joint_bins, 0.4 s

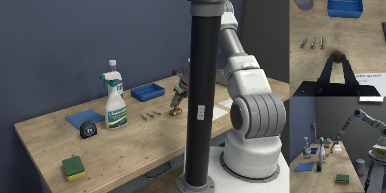R joints -16 53 -1 92 58 16 99, 621 224 57, 36 33 -87, 67 -74 0, 26. Torso joints 420. Camera -586 169 654, 90 15 -42, 16 -99 -3

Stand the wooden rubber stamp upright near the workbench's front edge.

120 118 117 130 122 138 140 0 128
